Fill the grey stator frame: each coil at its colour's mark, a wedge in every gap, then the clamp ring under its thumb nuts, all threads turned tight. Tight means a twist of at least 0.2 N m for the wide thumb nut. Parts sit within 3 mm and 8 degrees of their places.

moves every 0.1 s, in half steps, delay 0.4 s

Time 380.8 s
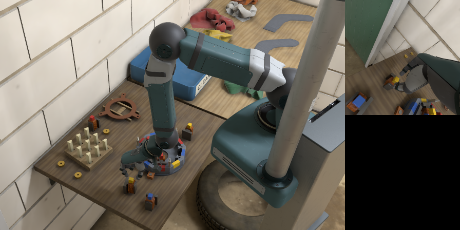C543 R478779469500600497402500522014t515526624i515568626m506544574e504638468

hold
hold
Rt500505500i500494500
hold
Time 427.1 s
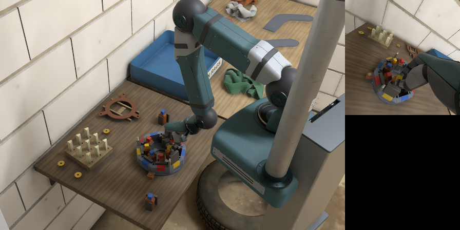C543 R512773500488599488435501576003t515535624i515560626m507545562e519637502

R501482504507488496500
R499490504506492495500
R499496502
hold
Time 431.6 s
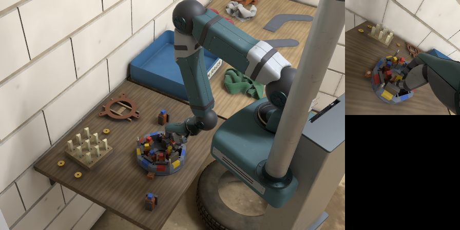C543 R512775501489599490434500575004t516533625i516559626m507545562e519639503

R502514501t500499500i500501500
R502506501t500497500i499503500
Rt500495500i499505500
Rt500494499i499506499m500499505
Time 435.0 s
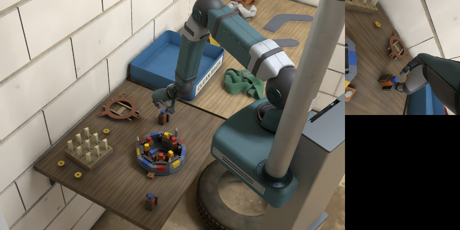C543 R503781561515596523416500554014t515526624i515568625m506543574e534643520

Rt500504500i500496500
hold
Rt500504500i500496500
Rt500504500i500495500
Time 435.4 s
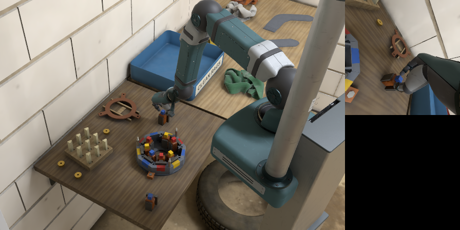C543 R503784561515596523416500554014t515526624i515568625m506543574e534647520

hold
Rt499503500i500495500
Rt500504500i501495500
Ri501495500
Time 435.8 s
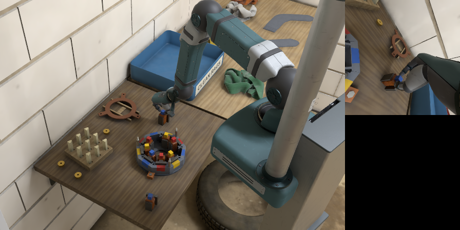C543 R503784561515596524416500554008t515530624i515564625m506543574e534647520

Rt500502499i500497499
Rt501507498i501493497m500500498
Rt501512496i502488495m500500497
Rt501512496
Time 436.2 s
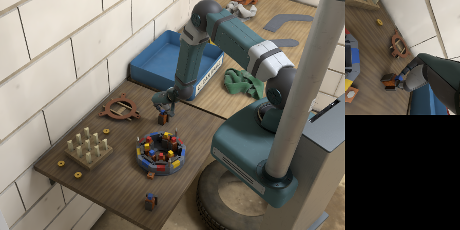C543 R503784561515596524416500554003t515533625i516559626m506543574e534647520

Rt501513496i502488496m500500497
Rm500500497
Rm500500497
Rm500500497
hold
R500498500498502501500m500500497
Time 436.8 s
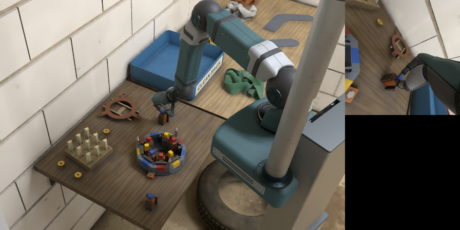C543 R503784561515596524416500554001t515534624i516558625m506543571e534647520

R501488502492512506500
R503478503484526512500m500500497
R508478507474550525500
R515488507466568536500
R517494505468576545500m500501498
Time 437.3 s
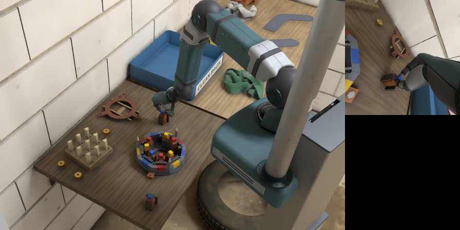C543 R503784561514596522417500555002t515534624i516558625m506544567e534647520

R518498503475578549500
R518500501480574552500
R520500498488568555500
R518502495493558556500
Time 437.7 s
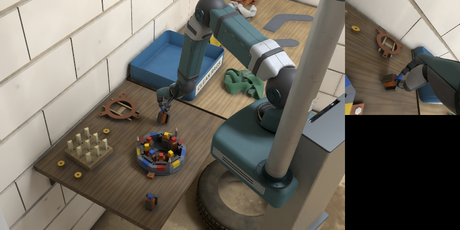C543 R505781561499600500444499583002t515534624i516558625m506544564e537643522

R518504495499550558500
R516506494504542557500
R514506494507534554500
R510504495508524542500
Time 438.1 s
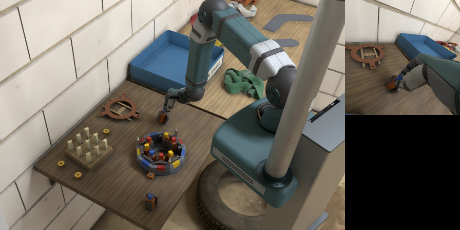C543 R507781561459591498493499600002t515534624i516558625m506545563e539646524

R507504496508514530500t504512496
R505506497504506516500
R502508501
R500508500
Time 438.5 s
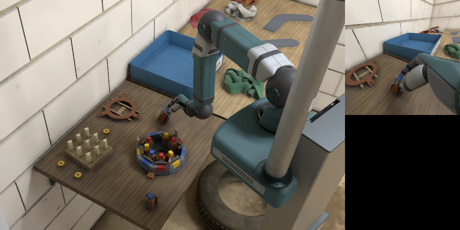C543 R508781561429568516522500598002t514534624i516558625m506545563e540658526

R498508499
R487506502500498500500
R474508505500496500500t502509497i501491497
R479508502t500503499i500497499
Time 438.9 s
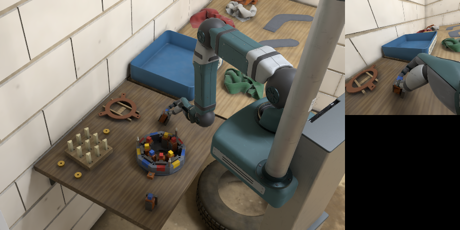C543 R509783561423561521526500597002t515534624i516558625m506545563e541665526

Rt499499500i500501500
R501502498t499497500i500503500
Rt499495500i500504500
R500500500t499490500i500509499m500499505
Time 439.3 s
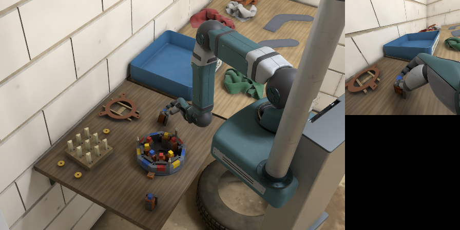C543 R505784561423560519524500597002t516534624i516558625m506545563e540666525

Rt499493500i499508500m500499504
Rm500499508
Ri499501500m500500506
Rm500500503
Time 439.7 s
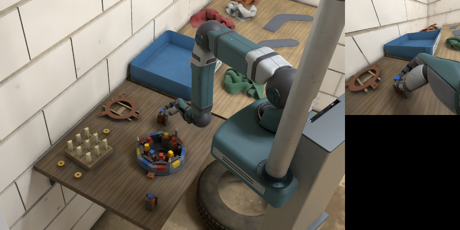C543 R505784561423561519524500597008t516531624i516562625m506545563e539667525

Rm500500502
Rm500500502
hold
R500496500501498498500t500499500i500501500m500501502
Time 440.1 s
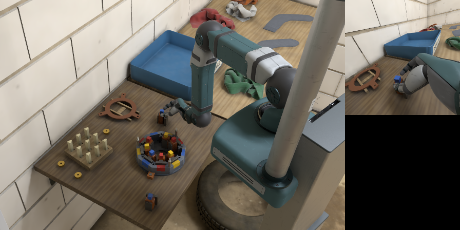C543 R505784561423561519524500597016t515525624i515569625m506543571e539667525

R500474500508492488500t501503500i501497500
R498452499514482473500t500502500i500498500
R497458497527468452500t501504500i501496500
R493478496536454436500t500499500i500501500
R491492495541448427500t500504499i500496499
R491494495543444425500t500499500i500501500
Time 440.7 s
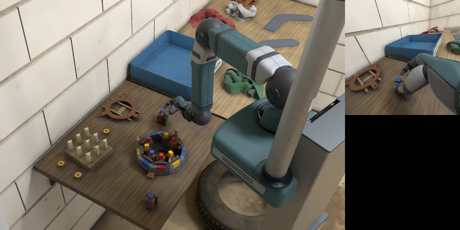C543 R505781561426565518520495598015t515526624i515568625m507544574e539665525

R492496491543440425500
R491498487543438425500t500498501i500502501
R491498487545436426500
R493502488545436428500
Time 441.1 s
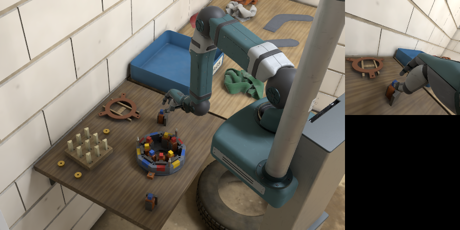C543 R505777561456588519479469593012t515528624i515566625m507544574e538654524

R495504488546436430500
R498506487543438434500
R499504489535452448500
R500502494522468467500
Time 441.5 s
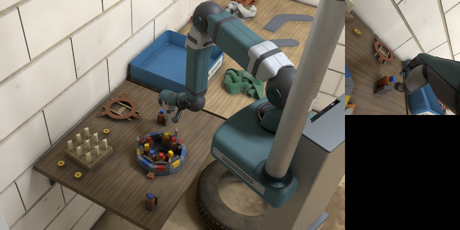C543 R505777559494592539426470560014t515526624i516568626m507544574e535649522

R501502496512484483500
hold
hold
hold
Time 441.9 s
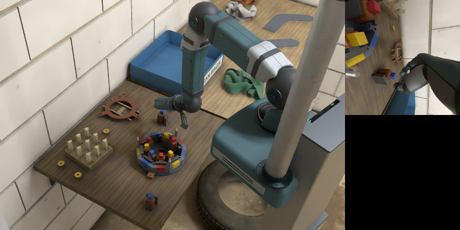C543 R506777558510576564402496520014t515526624i516568626m507544574e532648519

hold
R486500512491506502500
R476504524484510504500
R480516519487508502500
R491528508
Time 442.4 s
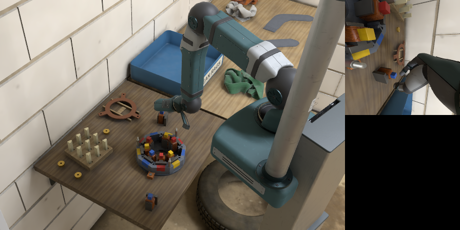C543 R506778558510574567401500515014t515526624i516568626m507544574e531648519

R498530501
R500522500
R500512500
R500504500
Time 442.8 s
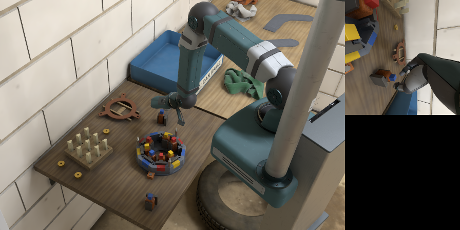C543 R502780561512579560402500520014t515526624i516568626m507544574e531648519

hold
Rt500506500i500494500
hold
Ri500494500
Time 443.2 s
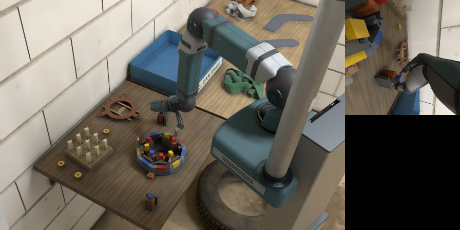C543 R502784561512579560402500520014t515526624i516568626m507544574e531652519

Rt500505500i501493500
Rt500504500i501494500
Rt500501499i500497499
Rt500505498i500493497m500499499
Rt501511496i502488495m500500497
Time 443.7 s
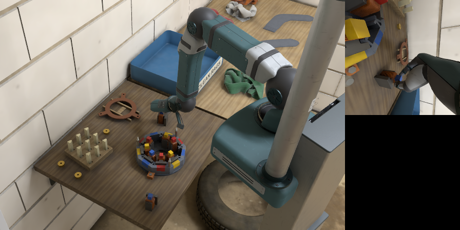C543 R502784561512579560402500520006t515531624i516562626m507544574e531653519

Rt501513496i502486495
Rt501513496i502487496m500500497
Rm500500497
Rm500500497
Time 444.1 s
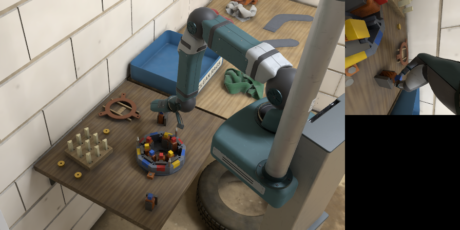C543 R502784561512579560402500520005t515532624i516560626m507544574e531653519

Rm500500497
R500498500
R500486500m500500497
R501468496
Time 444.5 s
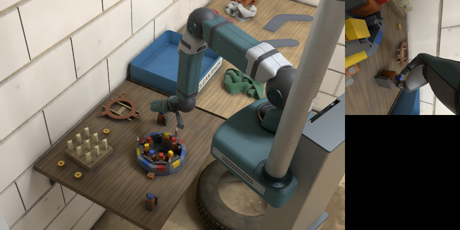C543 R502784561512579560402500520003t515533624i516559626m507544569e531653519

R505440483496502501500
R511416464489504503500m500500497
R520404433482508505500
R530406409477512506500
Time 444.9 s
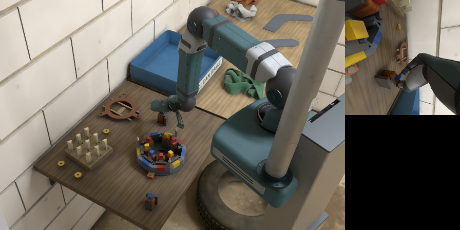C543 R502783561512579560402500520004t516533624i516559626m507544566e531652519

R534424395473514506500
R535444391470516508500
R535470390470518508500
R535488391472518508500
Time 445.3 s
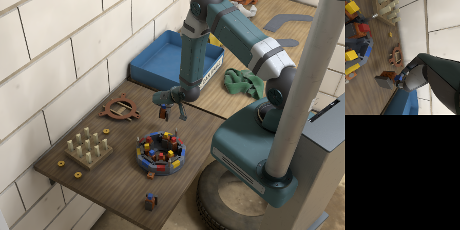C543 R505766550512585552403499524004t516533624i516559626m507544563e532635515

R532498401474516509500
R525500416481512507500
R515508444493498502500
R507516471507484496500
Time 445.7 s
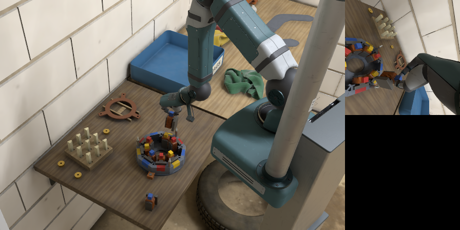C543 R512757527512594532406500535004t516533624i516559626m507544563e533618506

R502524486519472493500
R500526492523468492500
R500522494518476495500
R499518496511486497500
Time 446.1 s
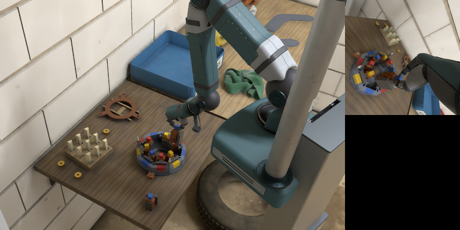C543 R517758512509597524407500538004t516533624i516559626m507544563e529618502

R501518498
R500518500
R500516500
R500512500
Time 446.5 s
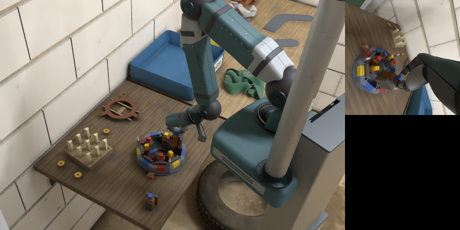C543 R517763511508592538402500520004t516533624i516559626m507544563e524627503

hold
hold
hold
hold
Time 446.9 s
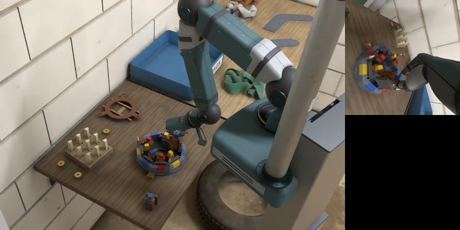C543 R517767511508592540402500519004t516533624i516559626m507544563e522632504

hold
R499502498502494499500
R497504497506490495500
R497508497506490495500
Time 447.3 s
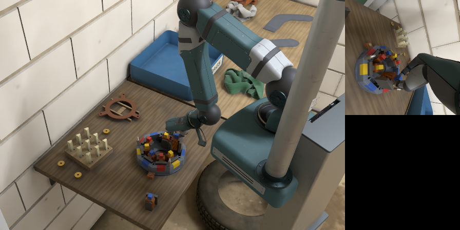C543 R517767511508592540402500519004t516533624i516559626m507544563e522633504

R499512498505494497500
R501512498
R500508500
R500504500
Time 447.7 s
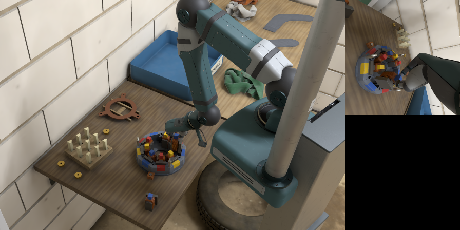C543 R517768511508590542401502514004t516533624i516559626m507544563e522634504

hold
hold
hold
hold
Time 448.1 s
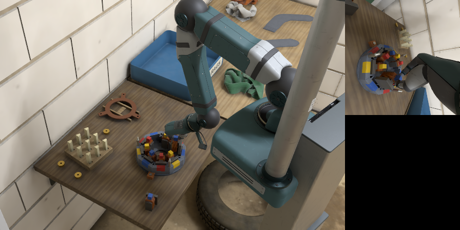C543 R516771511507590544401502512004t516533624i516559626m507544563e521637504

hold
hold
hold
R500500500t499513496m500501500
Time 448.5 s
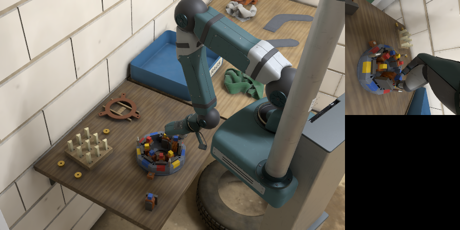C543 R516771511507590544401502512004t516533624i516559626m507544563e520637504

R500502500
hold
R500500500
R500502500
hold
R502500501
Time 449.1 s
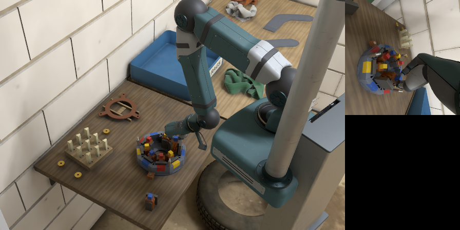C543 R516771511507590544401502513004t515533624i516559626m507545563e520638504

R504502501
R504502501500502500500
R503502503
R502504501
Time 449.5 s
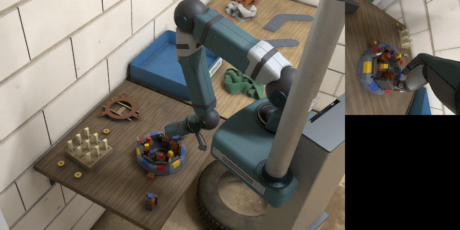C543 R516772511507590544401502513004t515533624i516559626m507545563e520638504

R502506501
R501506498
R501506498
R501506498t503511497i502486495
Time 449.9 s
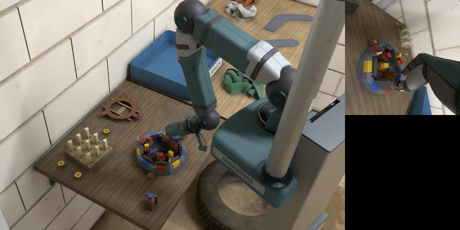C543 R517773511507590544401502513004t514533624i516559626m507545563e520639505

hold
R502498501
hold
hold
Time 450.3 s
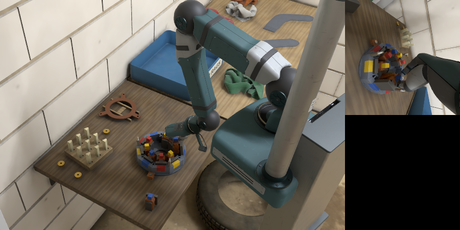C543 R517773511507590544401502513003t513534624i516560626m507545563e520640505

hold
hold
hold
R501496502
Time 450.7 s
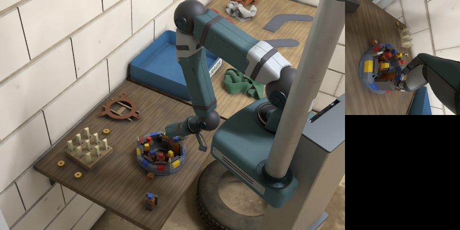C543 R517773511508590544401502513003t514534624i516559626m507545563e520640505

R501490502
R500482500
R501474498
R499476498495506503500
R499482498492510506500
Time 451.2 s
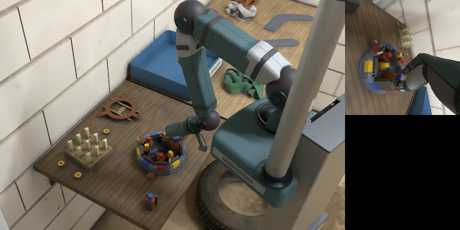C543 R517773511508590544401502513004t514534624i516559626m507545563e520639505

R500490500494508505500
hold
R500498500
hold
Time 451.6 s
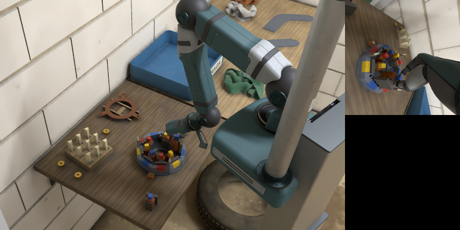C543 R517769511508590542401501515004t516533624i516559626m507545563e521635504

hold
hold
hold
R499502498503494497500
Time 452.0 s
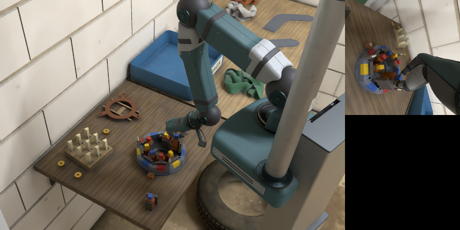C543 R517768511507591540402500518004t516533624i516559626m507545563e522634504

R497508495506490495500
R497510495505492497500
R499510498502496499500
R498506499
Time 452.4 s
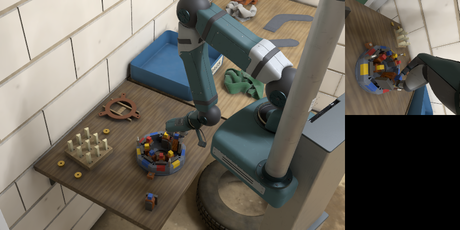C543 R517768511507591540402500518004t516533624i516559626m507545563e522634504

hold
R501498498
hold
hold
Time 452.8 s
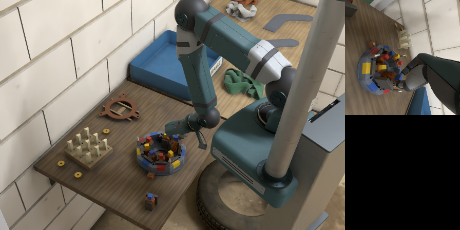C543 R516770510507590543401501513004t516533624i516559626m507545563e520637504

hold
hold
hold
R502500501
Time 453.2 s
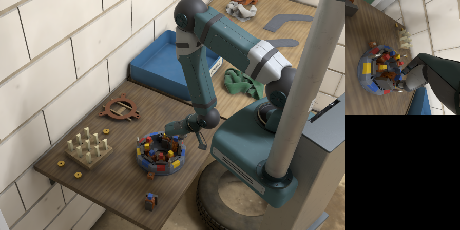C543 R516771510507590543401502513004t516533624i516559626m507545563e520637504

R501502502
R501502502
R501502502
R500502500
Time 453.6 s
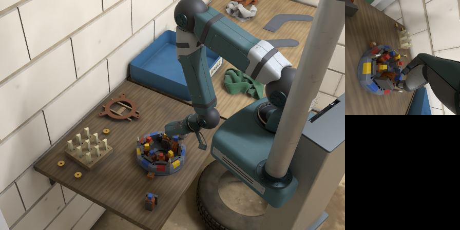C543 R516771510507590543401502513004t516533624i516559626m507545563e520637504

R500502500
R502500501500502500500
R504500501
R503502503
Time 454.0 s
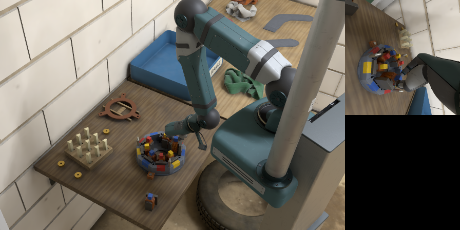C543 R517771510507590543401502513004t516533624i516559626m507545563e520638504

R503502503
R502504501
R502506499
R501508498
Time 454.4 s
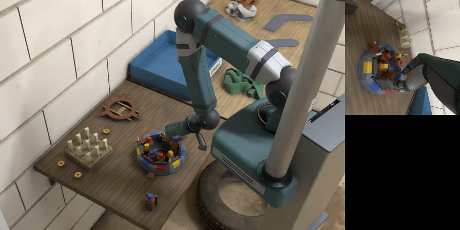C543 R517772511507590543401502514004t516533624i516559626m507545563e520639505

R500498500
R501496502
hold
hold
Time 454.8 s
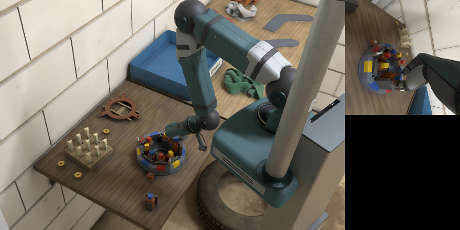C543 R517773511508590543401502514004t515533624i516559626m507545563e520639505

hold
hold
R502496501
R502490501
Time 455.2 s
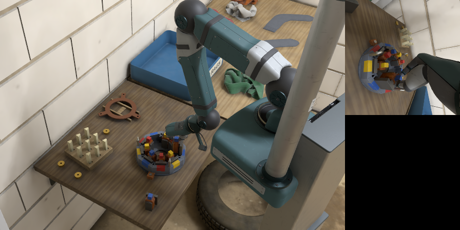C543 R517773511508590543401502514004t515533624i516559626m507545563e521639505

R500482500
R500476500
R500478500
R500484500
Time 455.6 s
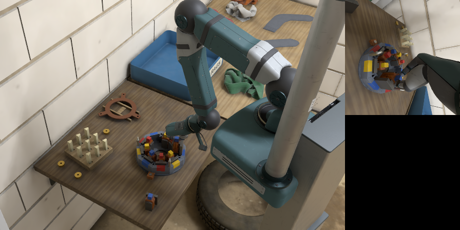C543 R517772511508590543401502514004t515533624i516559626m507545563e521639505

hold
hold
hold
R502478501500502500500
